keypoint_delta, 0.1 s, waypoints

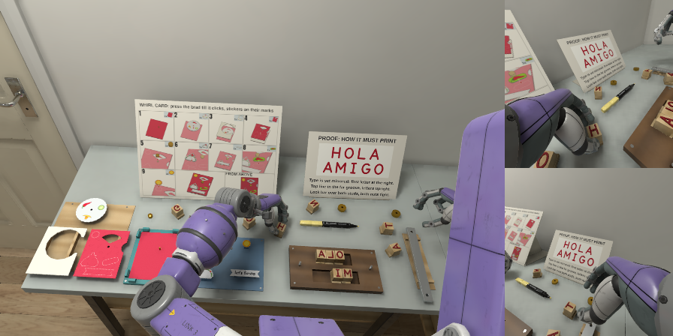R 494 764 541, -48 87 8, -10 -14 99, 36, tips 15 21 125, 24 72 125, 6 72 125, -10 41 66. L 116 856 558, 37 91 -18, -43 0 -90, 31, tips 15 -24 124, 24 -70 125, 7 -69 126, -10 -40 66. Base. Camera 894, 3 74 67, 100 -5 0

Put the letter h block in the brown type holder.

R499500501501499503501500494t500499500m500500500r500500500 L503508498510501521491500481t500494500i500507500m500506500r500500500 B500501500
